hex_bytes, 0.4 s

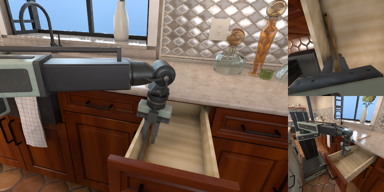R 34 406 505, -11 99 3, 97 11 -21, 22. Camera 1201, 2 42 91, 100 -4 0

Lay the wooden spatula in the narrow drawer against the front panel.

7FE7FF825809801800CCC
